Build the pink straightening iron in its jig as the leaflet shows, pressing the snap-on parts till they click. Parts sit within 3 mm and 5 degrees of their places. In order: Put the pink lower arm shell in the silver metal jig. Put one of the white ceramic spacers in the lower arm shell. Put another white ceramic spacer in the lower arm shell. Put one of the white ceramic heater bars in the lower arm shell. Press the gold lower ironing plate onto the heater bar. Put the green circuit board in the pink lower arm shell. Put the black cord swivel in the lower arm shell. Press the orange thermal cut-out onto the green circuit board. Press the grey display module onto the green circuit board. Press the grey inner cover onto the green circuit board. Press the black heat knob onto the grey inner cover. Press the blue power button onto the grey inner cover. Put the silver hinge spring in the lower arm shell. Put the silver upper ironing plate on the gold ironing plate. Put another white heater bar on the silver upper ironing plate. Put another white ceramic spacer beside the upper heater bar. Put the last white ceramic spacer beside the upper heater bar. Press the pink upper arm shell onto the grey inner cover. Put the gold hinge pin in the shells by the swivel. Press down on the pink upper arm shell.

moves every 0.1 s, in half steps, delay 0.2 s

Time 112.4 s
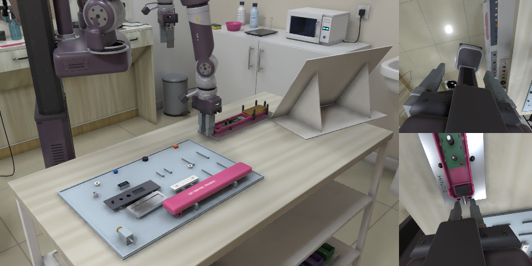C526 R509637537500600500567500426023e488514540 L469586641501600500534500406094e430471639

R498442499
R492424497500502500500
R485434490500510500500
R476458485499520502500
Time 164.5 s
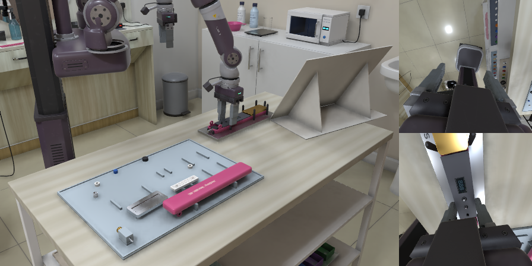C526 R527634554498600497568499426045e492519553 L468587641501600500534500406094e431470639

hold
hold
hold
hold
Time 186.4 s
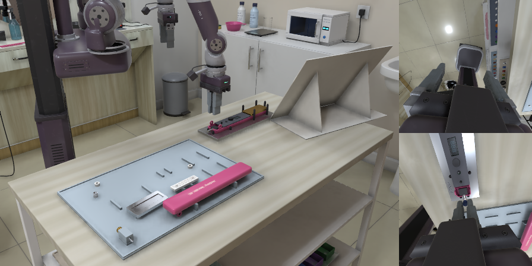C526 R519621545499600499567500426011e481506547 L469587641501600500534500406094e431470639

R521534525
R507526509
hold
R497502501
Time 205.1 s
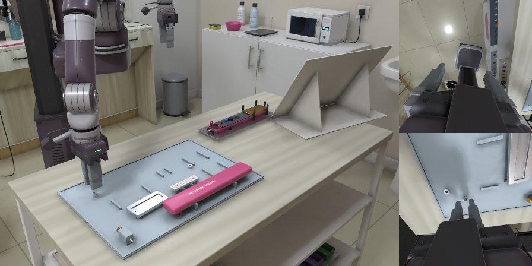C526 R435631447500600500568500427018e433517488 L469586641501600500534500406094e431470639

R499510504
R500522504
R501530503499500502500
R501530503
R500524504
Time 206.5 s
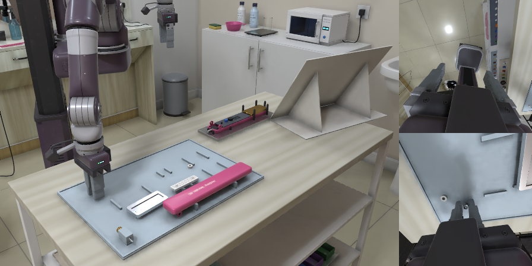C526 R435639448499600500568501427018e433523486 L469586641501600500534500406094e431470639

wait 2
R500484500
R500468500
R499440502
R504420508
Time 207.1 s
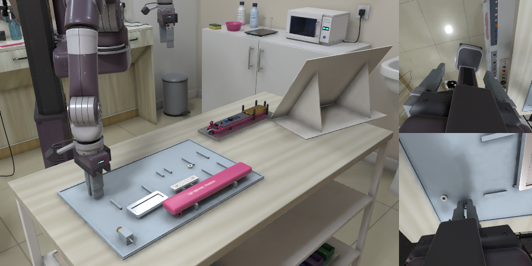C526 R435637448499600500568501427011e433521487 L469586641501600500534500406094e431470639

R523426530
R546444555
R560468574
R568488583
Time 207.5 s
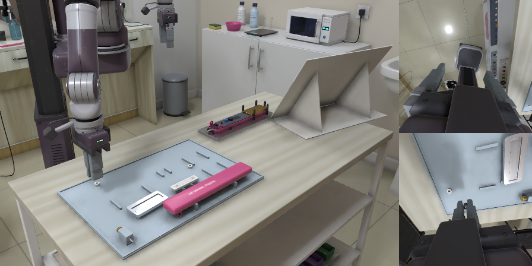C526 R437624450499600499568500427011e434511491 L468586641501600500534500406094e431470639

R571498586
R571500586
R571500586e541488545
R571498586e542490548
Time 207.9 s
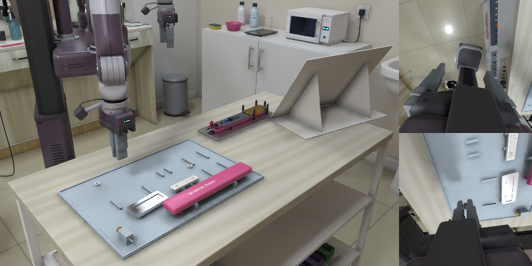C526 R453620469498600499568501427011e445502503 L469586641501600500534500406094e431470639

R571498586e541490545
R570498588e543492544
R571500586501502498500e543494546
R571500586e542498548
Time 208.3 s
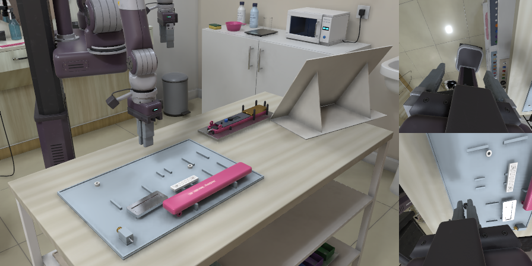C526 R467620484498600499568501427011e452500511 L469586641501600500534500406094e431470639

R571498586e540498547
R569498585e542502548
R569500585e540504547
R571500586e540506547
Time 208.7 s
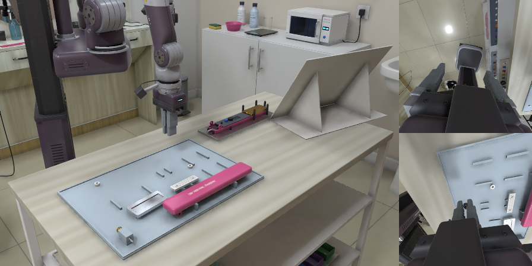C526 R482620502498600498567500426011e461500522 L469586641501600500534500406094e431470639

R571498584e538508546
R571498584e535510549 Le500502500
R569500585
R571500586
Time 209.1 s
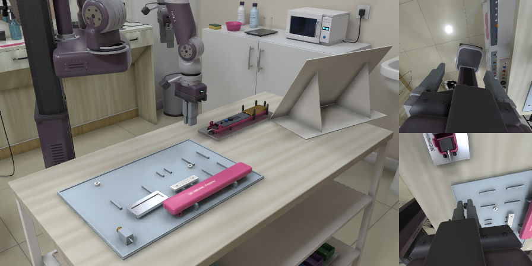C526 R499620522498600499567500426011e471501535 L469587641501600500534500406094e431470639

R571500584
R568504581
R553520564
R535534545
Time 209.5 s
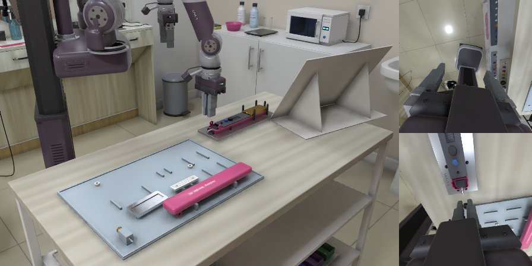C526 R515620540499600499567500426011e479505545 L469586641501600500534500406094e431470639

R517534523
R504524508
R499512502
hold
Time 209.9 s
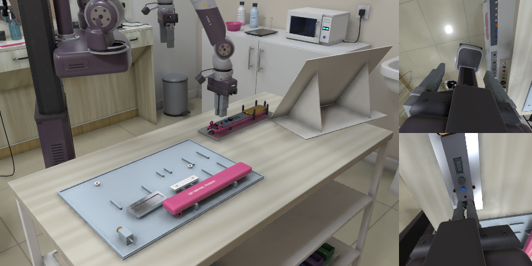C526 R521627548499600500567501426011e484511548 L469587641501600500534500406094e431470639

R497498501
hold
hold
hold
hold
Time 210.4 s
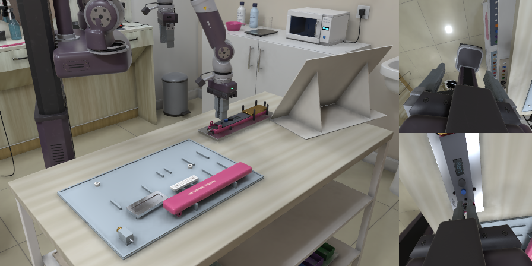C526 R521628548499600500567501426011e485512548 L469586641501600500534500406094e431470639

R496498499
hold
hold
R497498501
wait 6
R499504502
R501508503
R503510503
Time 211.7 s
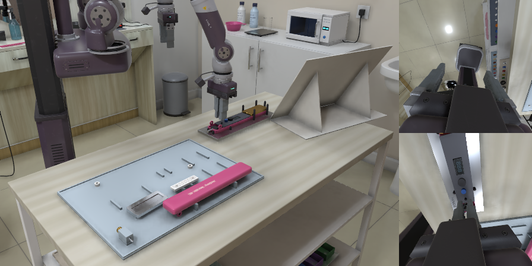C526 R521628548499600500567501426011e485512548 L469586641501600500534500406094e431470639

R502512505
R502510505
R501508503
R497508501
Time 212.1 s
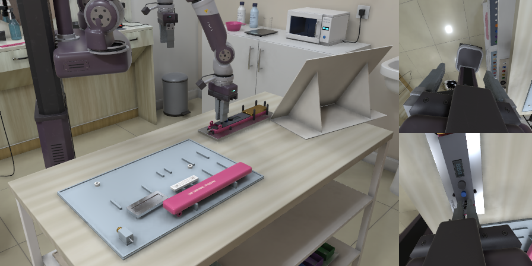C526 R522631549499600500568501426011e486515549 L469586641501600500534500406094e431470639

R496508499
R498506499
hold
hold
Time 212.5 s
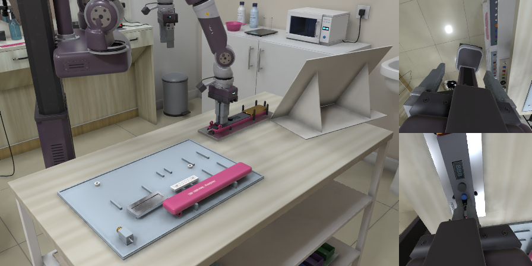C526 R522633549499600500568501426011e487516549 L469586641501600500534500406094e431470639

R497500501501500498510
R497500501501500498507
hold
hold
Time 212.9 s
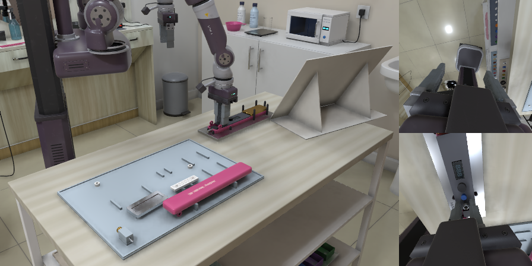C526 R522633549500600500567500426021e487516549 L469587641501600500534500406094e431470639

hold
hold
hold
hold
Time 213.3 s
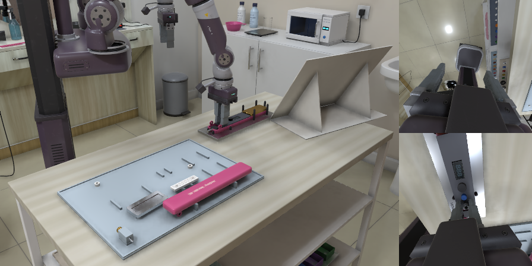C526 R522633549500600500567500426018e487516549 L469586641501600500534500406094e431470639

R498484499
R496468499
R489446490
R474432478
R450450456
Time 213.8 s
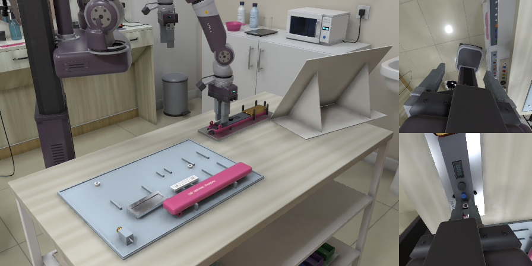C526 R522630549500600500567500426018e485513549 L469587641501600500534500406094e431470639

R431478434499498502500
R422494424
R420498421
R423498420497498501500
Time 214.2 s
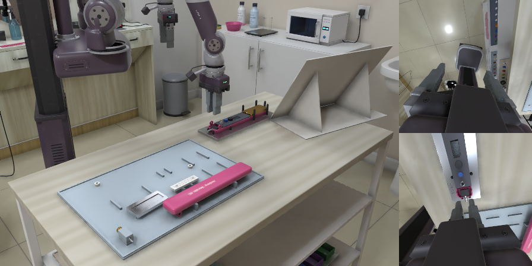C526 R513620540500600500568500427018e477503543 L469586641501600500534500406094e431470639

R427498415e458492452 Le502500501
R433498411
R440498408499498502500
R449500402
